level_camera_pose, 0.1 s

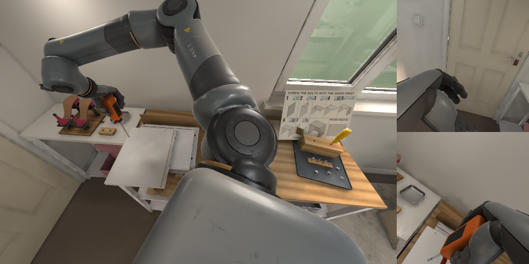R -363 383 457, 0 100 -2, 16 2 99, 36, tips 17 21 123, 26 73 125, 6 74 124, -14 66 121. L -498 349 -26, -26 71 66, 93 0 37, 49, tips 17 -14 124, 27 -80 125, 6 -80 125, -16 -81 121. Base. Head -64 49. Camera 1486, 0 76 65, 100 0 0
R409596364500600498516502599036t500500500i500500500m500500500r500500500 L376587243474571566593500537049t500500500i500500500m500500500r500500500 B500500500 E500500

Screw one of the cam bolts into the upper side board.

R408598377501600499507501600021t506534489i498477493m500489497
